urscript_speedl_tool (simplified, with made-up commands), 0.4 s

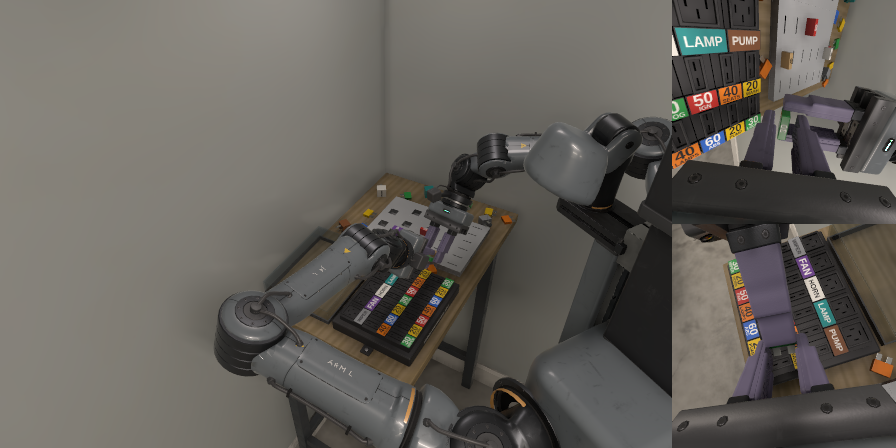R 170 828 865, -44 77 -47, -73 1 69, 28. L 151 815 845, 52 65 56, 44 -76 47, 22. Base. Camera 948, -4 64 77, 100 7 0

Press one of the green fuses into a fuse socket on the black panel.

right: speedl(in_tool([0.000, 0.000, 0.000, 0.00, 0.00, 0.00]), a=5)
right: rq_move(190)
left: speedl(in_tool([0.000, 0.000, 0.002, -0.02, 0.01, 0.01]), a=5)
left: rq_move(255)
set_base([0.000, 0.000, 0.000])
